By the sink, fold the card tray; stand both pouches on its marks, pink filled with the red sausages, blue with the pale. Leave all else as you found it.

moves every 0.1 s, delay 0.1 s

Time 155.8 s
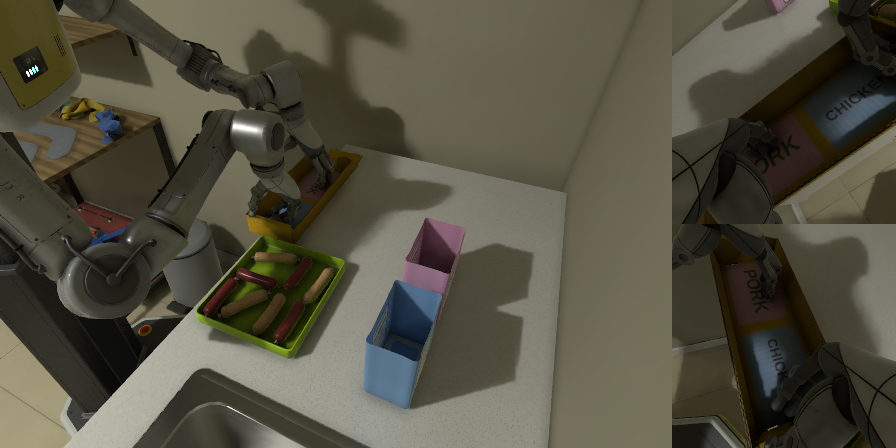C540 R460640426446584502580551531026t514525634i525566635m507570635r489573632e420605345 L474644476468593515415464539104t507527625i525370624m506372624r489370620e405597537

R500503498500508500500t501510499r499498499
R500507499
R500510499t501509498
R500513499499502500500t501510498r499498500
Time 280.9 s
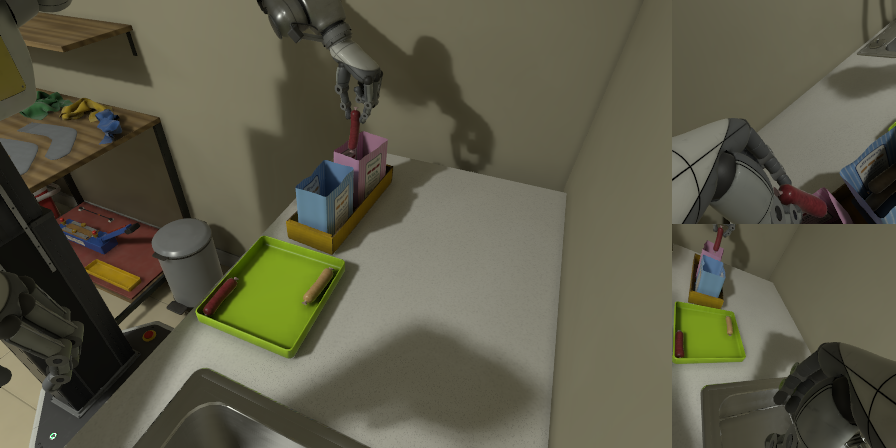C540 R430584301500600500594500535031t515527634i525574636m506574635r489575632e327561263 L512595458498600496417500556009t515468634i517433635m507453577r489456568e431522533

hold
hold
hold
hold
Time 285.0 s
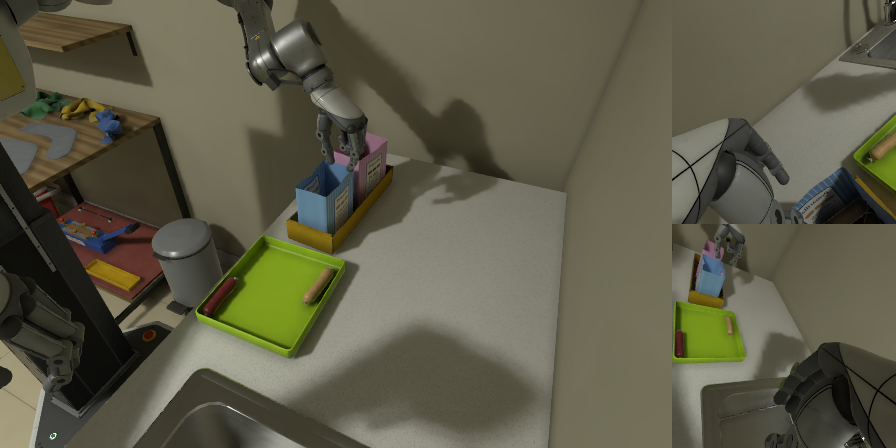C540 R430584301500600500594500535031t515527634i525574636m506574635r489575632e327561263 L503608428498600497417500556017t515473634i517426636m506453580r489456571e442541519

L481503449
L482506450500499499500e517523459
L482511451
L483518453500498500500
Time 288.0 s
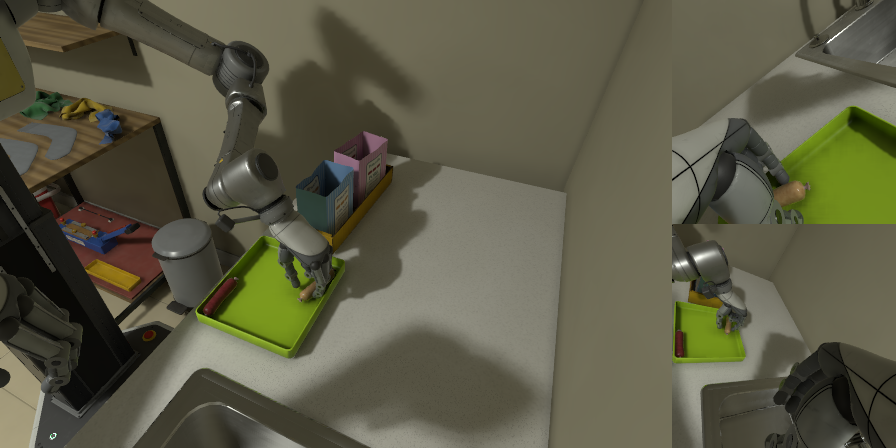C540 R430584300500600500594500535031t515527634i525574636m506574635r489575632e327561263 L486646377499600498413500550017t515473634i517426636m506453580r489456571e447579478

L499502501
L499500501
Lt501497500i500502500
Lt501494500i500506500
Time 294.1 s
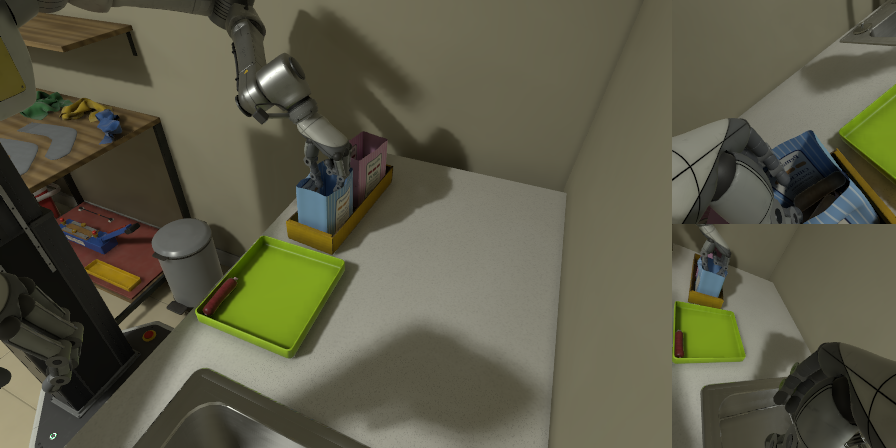C540 R430584301500600500594500535031t515527634i525574636m506574635r489575632e327561263 L496623430499600498413500550014t515470634i517427636m507453579r489456571e437553522

hold
L499482500i500501499e504487500
L498466499e506477501
L491459490i499500500e508478498
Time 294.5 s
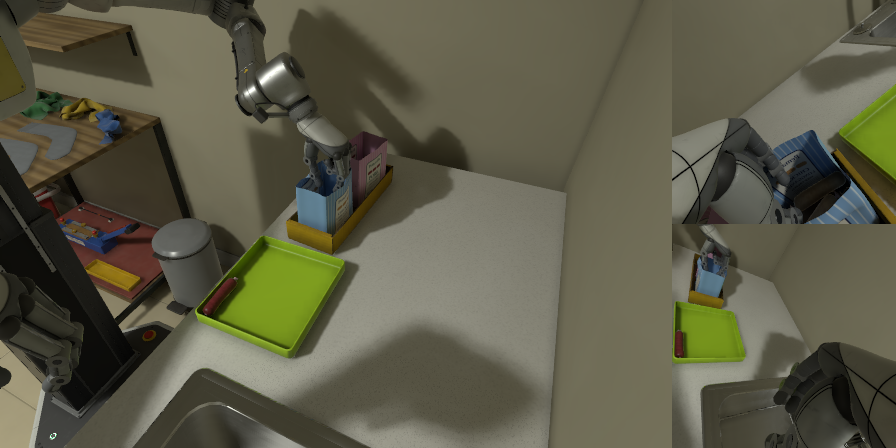C540 R430584301500600500594500535031t515527634i525574636m506574635r489575632e327561263 L496621430499600498413500550014t515471634i517427635m507453580r489456571e437551523

L481464480500499500500
L473478469
L467494462500499501500
L464504458500498501500i500501500
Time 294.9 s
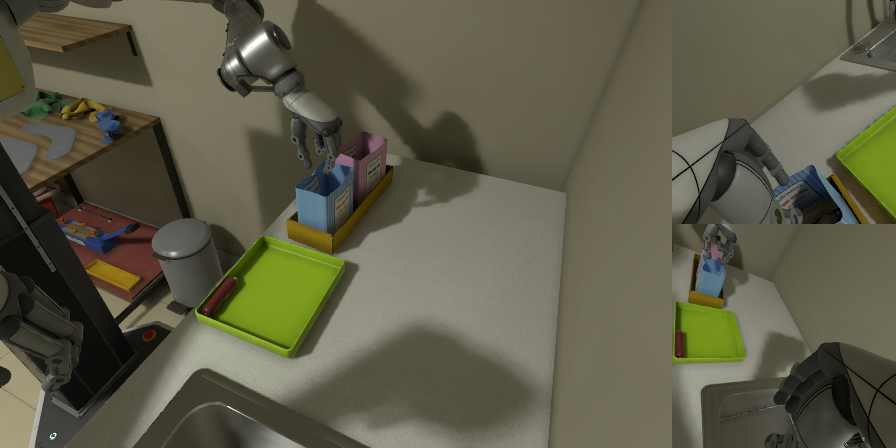C540 R430584301500600499594500535031t515527634i525574636m506574635r489575632e327561263 L490607422500600498413501549015t515471634i516427635m507453580r489456571e440546521

L464506458
L464509458499498500500e513530462
L464512459
L464515460500498501500
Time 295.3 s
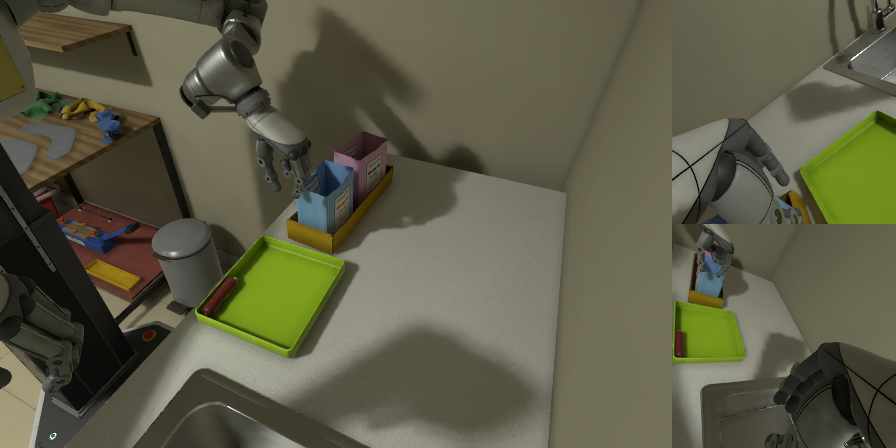C540 R430584301500600500594500535031t515527634i525574636m506574635r489575632e327561263 L475610404499600497411501546014t515471634i516428636m507453580r489456571e446558507

L465517461500498501500
L466518461499497500500
L466519461499497500500e498531453
L466520461e496527453
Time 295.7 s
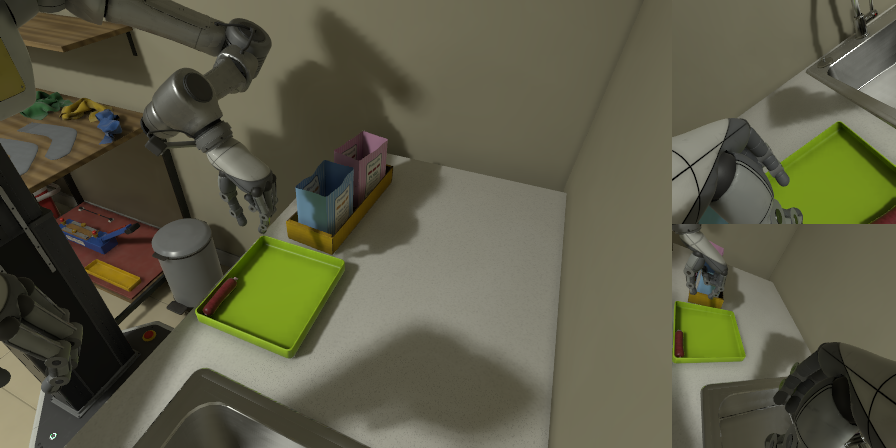C540 R430584301500600499594500535031t515527634i525574636m506574635r489575632e327561263 L463616389498600497410500544014t515471634i516428636m507453580r489456571e447573489

L467519463500498500500e493525454
L472516469500498500500e491522461
L479512477499498500500e492516471
L488506488
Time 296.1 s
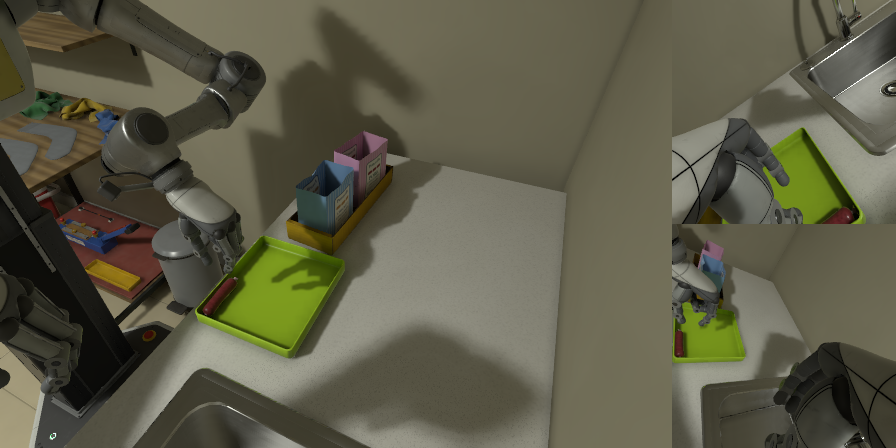C540 R430584300500600500594500535031t515527634i525574636m506574635r489575632e327560263 L449624373498600496409500540014t515471634i516428636m507453580r489456571e445584470

L495501497
hold
hold
hold
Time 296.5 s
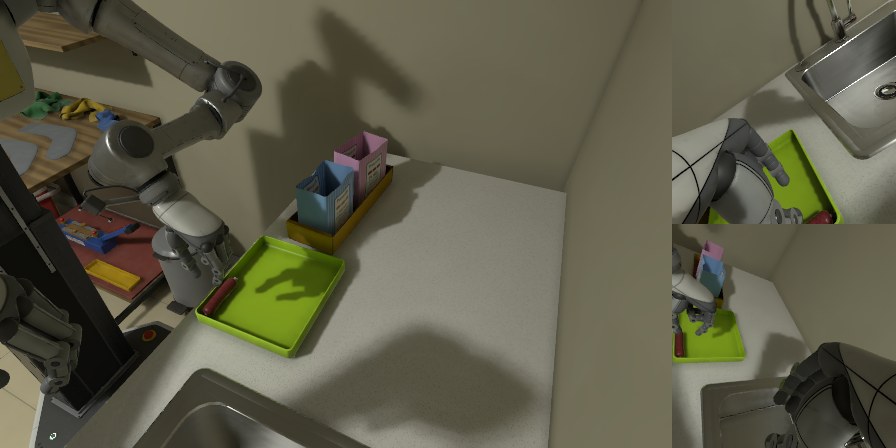C540 R430584300500600500594500535031t515527634i525574636m506574635r489575632e327561263 L445627368499600496408500539014t515471634i516428636m507453580r489456571e444586466

hold
L500500502
L501500502
hold
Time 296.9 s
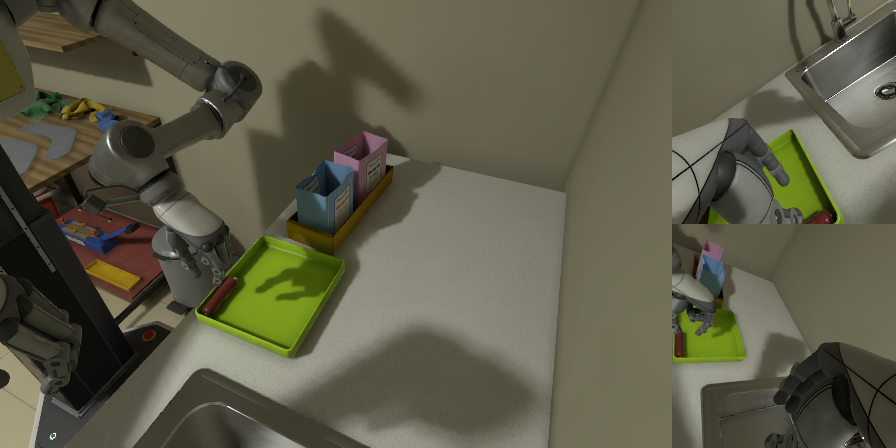C540 R430584300500600500594500535031t515527634i525574636m506574635r489575632e327561263 L445627368498600495408500539014t515471634i516428636m507453580r489456571e444586466

hold
hold
L504510507498499496500t500502500i500498500
L508521513496499492500
L509528514496499491500
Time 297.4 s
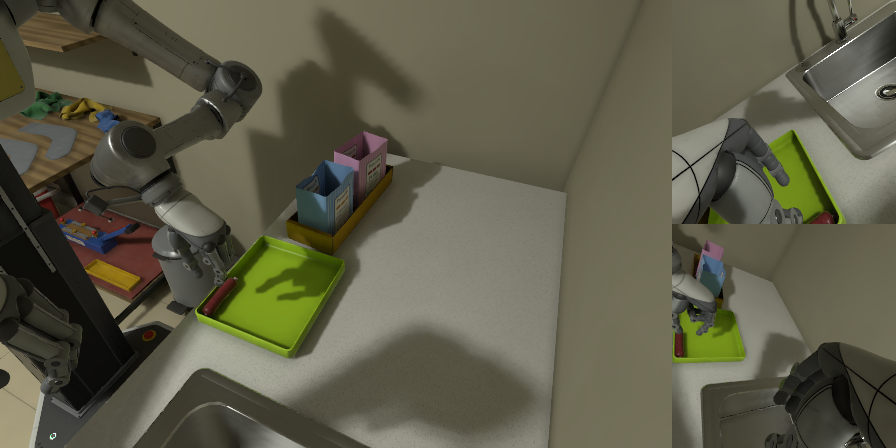C540 R430584300500600500594500535031t515527634i525574636m506574635r489575632e327561263 L446628368500600495408502539015t515472634i516427636m507453580r489456571e443586468

L506528511497499493500e491509512
L503523506498499496500
L502516502
L504509499
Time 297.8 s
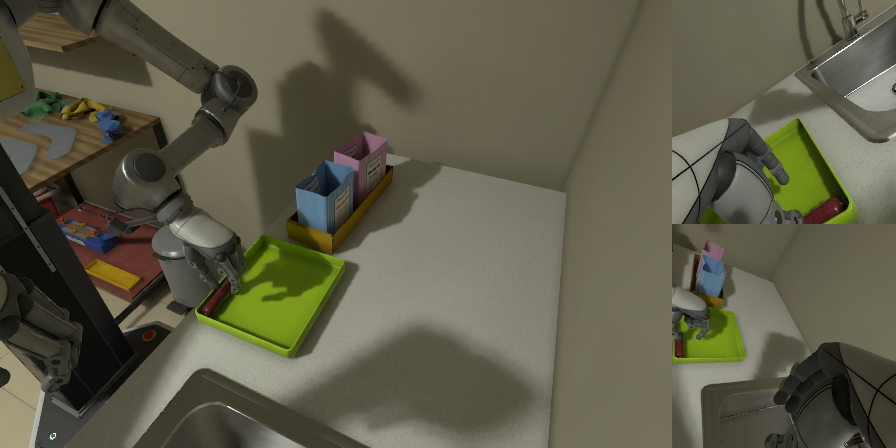C540 R430584301500600500594500535031t515527634i525574636m506574635r489575632e327561263 L450639372510599491408513537017t515473634i516426636m507453580r489456571e439591474

L507503497
L511499496
L511499496
L511499497
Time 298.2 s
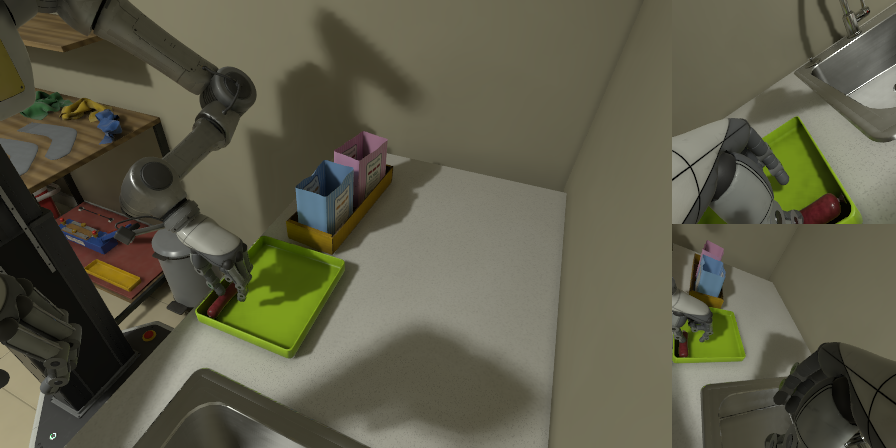C540 R429584300500600500594500535031t515527634i525574636m506574635r489575632e327561263 L453642371510599491408513537017t515473634i516426636m507453580r489456571e439591473

L511498497
L509494497e506493495
L504489499500500500500e507491496
L494480504502500503500e508490499
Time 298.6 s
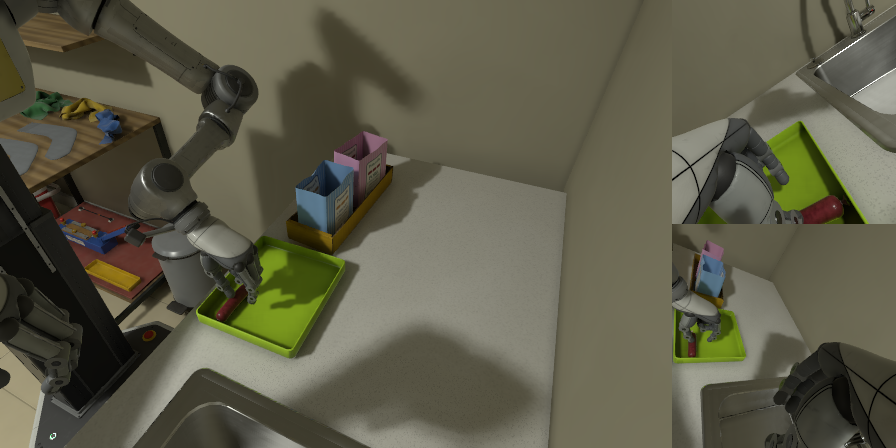C540 R430584300500600500594500535031t515527634i525574636m506574635r489575632e327561263 L457641369510599490408513537017t515473634i516426636m507453580r489456571e440589472

L484473508503500507500e509490500
L481474510503501509500
L482480510504501508500
L488489506503500505500
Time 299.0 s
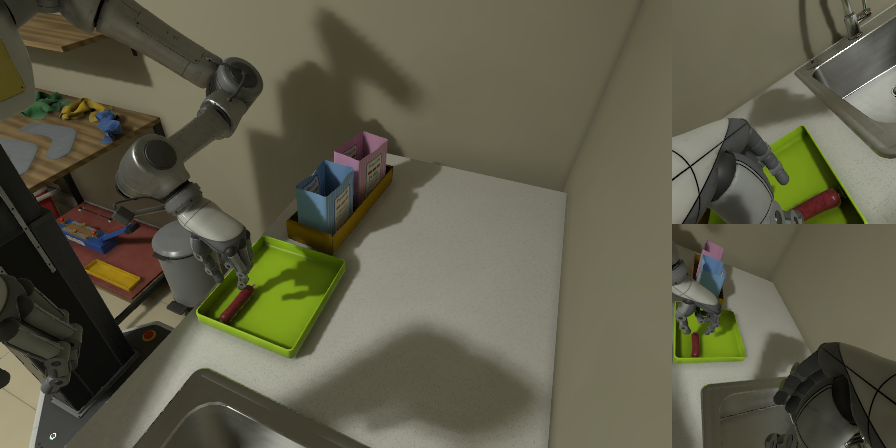C540 R429584300500600500594500535031t515527634i525574636m506574635r489575632e327561263 L452632371502600493408505538017t515473634i516426636m507453580r489456571e443585472

hold
L499499501
hold
L500500500
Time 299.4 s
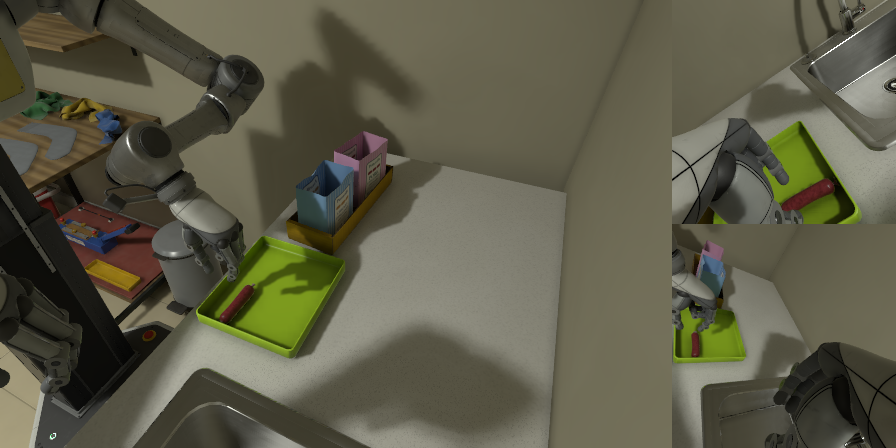C540 R430584300500600500594500535031t515527634i525574636m506574635r489575632e327561263 L449629373498600496407500538017t515473634i516426636m507453580r489456571e444585472

L502507493499502500500
L505515485498503500500
L506522482498504501500
L505525485498504501500e497504490
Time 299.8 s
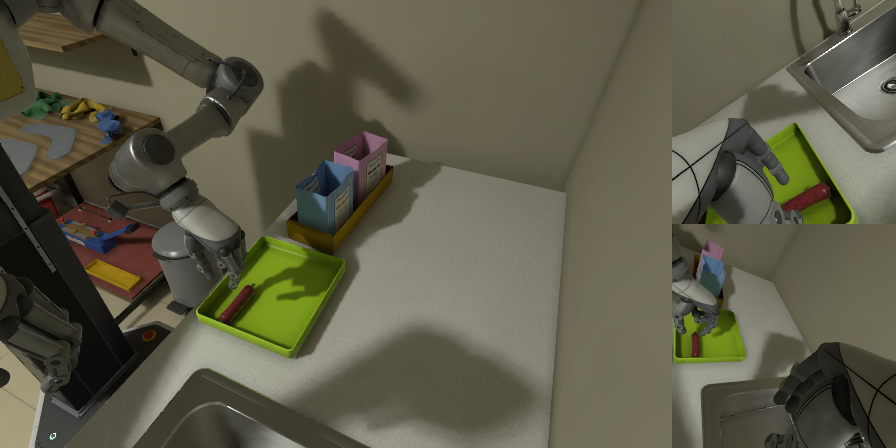C540 R429584300500600500594500535031t515527634i525574636m506574635r489575632e327561263 L450631370498600495408500539017t515473634i516426636m507453580r489456571e444585470

L503524491
L501521498
L499519502
L499516502
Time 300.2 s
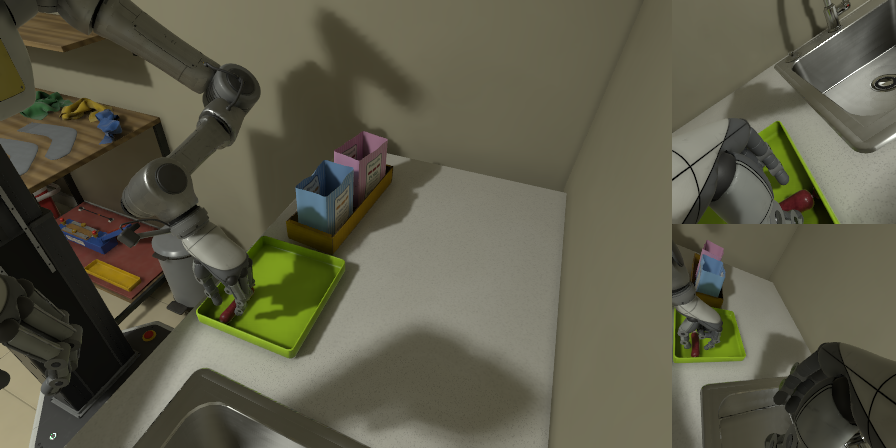C540 R430585300500600500594500535031t515527634i525574636m506574635r489575632e327561263 L452643364496600494410499543017t515473634i516426636m507453580r489456571e442588468

L499510501
hold
hold
Lt500498500i500502500
Lt501495500i500505500
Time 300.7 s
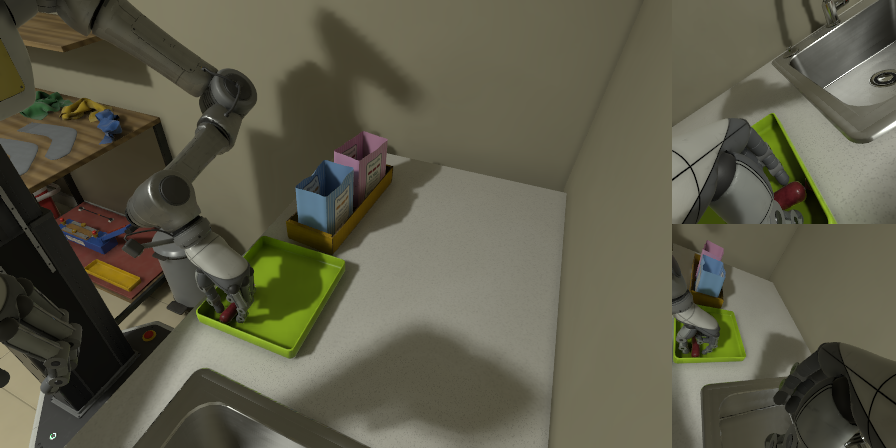C540 R430584300500600500594500535031t515527634i525574636m506574635r489575632e327561263 L452647364497600493410500543017t515473634i516426635m507453580r489456571e440590468

hold
Lt500496500i500506500
Lt500497500
Lt500499500i500504499
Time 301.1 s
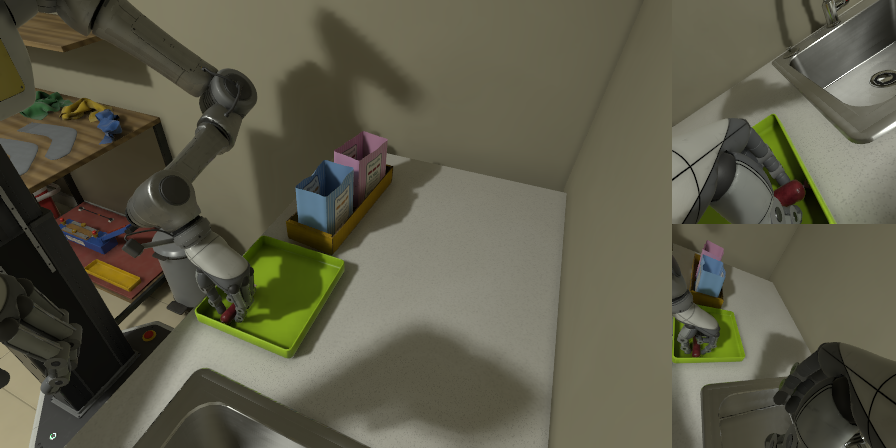C540 R430584300500600500594500535031t515527634i525574636m506574635r489575632e327561263 L452647364497600493410500543010t515468634i516430636m507453580r489456571e440590468

Lt500498500m500500498r500500498
Li500504499
Li500502500m500500498r500500498
Lm500500498
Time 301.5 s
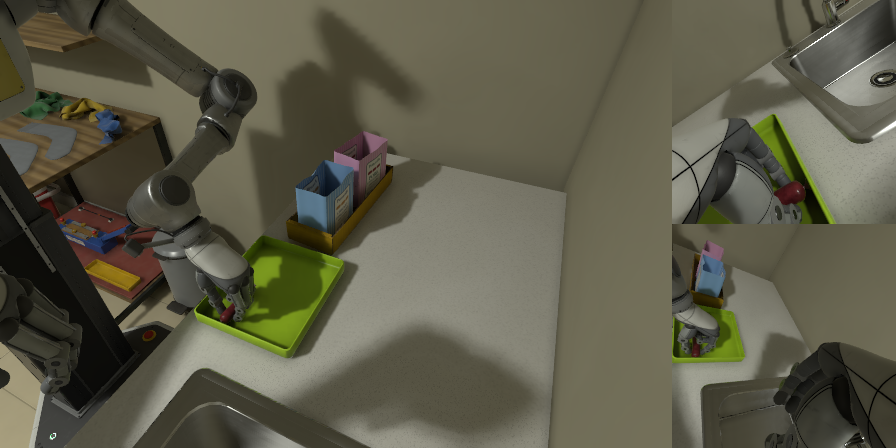C540 R430584300500600500594500535031t515527634i525574636m506574635r489575632e327561263 L452647364497600493410500543009t516468634i516432635m507453579r489456570e440590468

Lr500500499
L500500502t500497499
hold
L500497502
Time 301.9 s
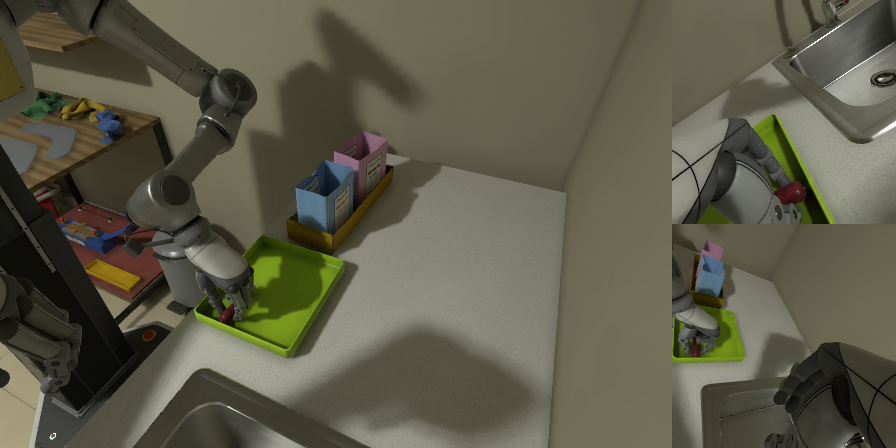C540 R430584300500600500594500535031t515527634i525574636m506574635r489575632e327561263 L452647364497600493410500543008t516468634i516433636m507453577r489456569e440590468

L500485501
L500470502e511487498
L503460506e515480503
L507456512500501500500e516477510
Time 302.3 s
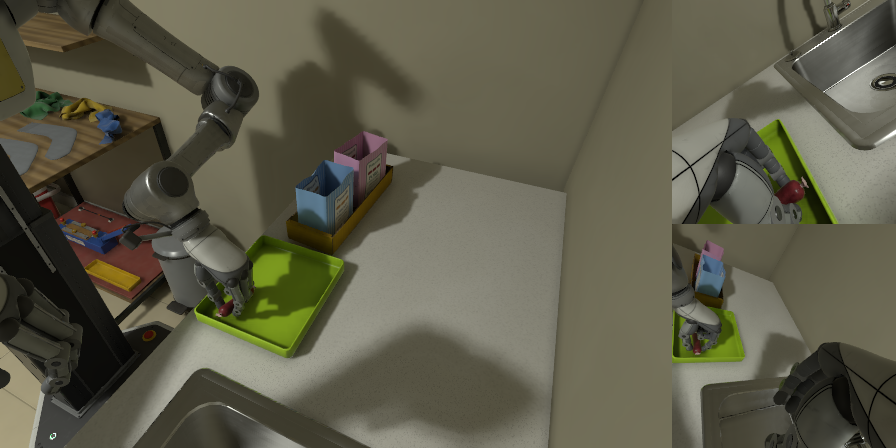C540 R430584300500600500594500535031t515527634i525574636m506574635r489575632e327561263 L452641365497600493410500543008t516467634i516432636m507453577r489456568e442588468

L514456523500502500500e516473522
L520460533501503500500e515470533
L524462538501504500500e513466539
L524462539500504500500e510464541
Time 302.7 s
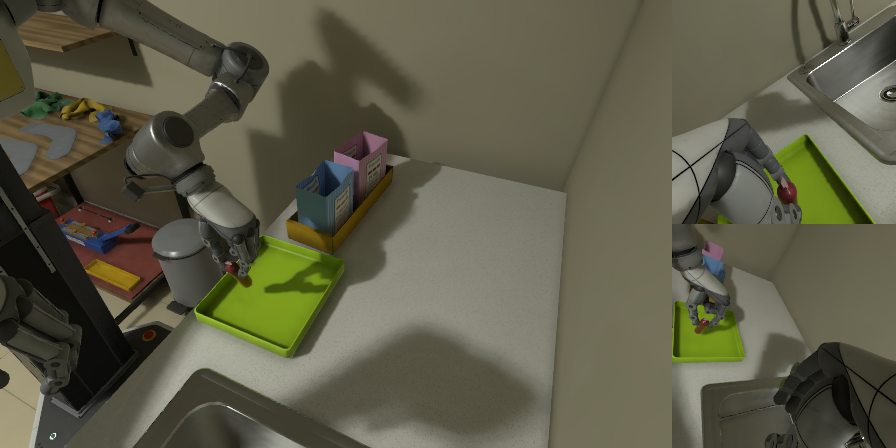C540 R430584300500600500594500535031t515527634i525574636m506574635r489575632e327561263 L458624373497600493411500545008t516467634i516432636m507453577r489456568e448577477

L524463539500503500500e507461541
L524463538500503500500
L524463538500503500500
L525465540501503500500
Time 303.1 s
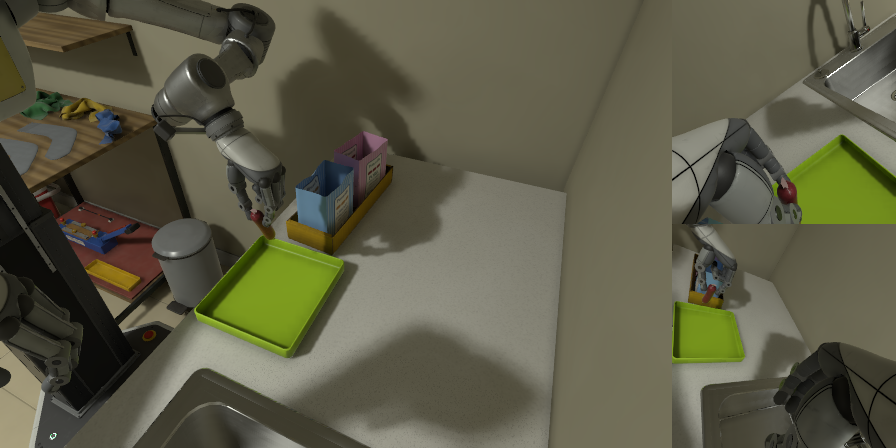C540 R430584301500600500594500535031t515527634i525574636m506574635r489575632e327561263 L468609389497600494413500550008t516467634i516432636m507453577r489456568e451561495

L527472543501503500500
L528479545500503500500
L530487547
L531494548e482468533
